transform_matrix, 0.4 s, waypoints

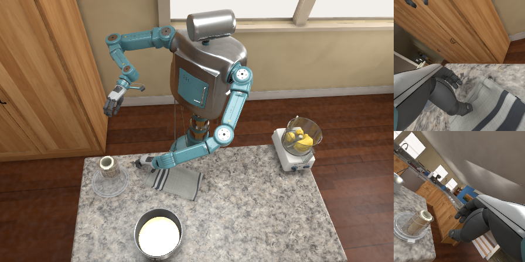R 538 -170 261, 58 12 -81, 79 16 59, 29, tips 15 25 125, 21 69 126, 4 69 125. L 573 66 28, 11 -11 -99, -28 95 -14, 52, tips 15 -13 125, 21 -80 125, 4 -80 125. Camera 975 607 1289, -49 -31 -81, -61 79 7
right matrix: -0.204 0.792 0.576 0.538 0.979 0.163 0.122 -0.170 0.003 0.588 -0.809 0.261; gripper: 0.029; thumb: 0.015 0.025 0.125; index: 0.021 0.069 0.126; middle: 0.004 0.069 0.125
left matrix: -0.955 -0.278 0.107 0.573 -0.289 0.951 -0.111 0.066 -0.071 -0.137 -0.988 0.028; gripper: 0.052; thumb: 0.015 -0.013 0.125; index: 0.021 -0.080 0.125; middle: 0.004 -0.080 0.125

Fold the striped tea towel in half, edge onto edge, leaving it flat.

right matrix: -0.204 0.792 0.576 0.538 0.979 0.164 0.123 -0.169 0.003 0.589 -0.808 0.261; gripper: 0.030; thumb: 0.015 0.025 0.124
left matrix: -0.951 -0.289 0.111 0.580 -0.301 0.945 -0.124 0.045 -0.070 -0.151 -0.986 0.050; index: 0.021 -0.081 0.125; middle: 0.004 -0.081 0.126
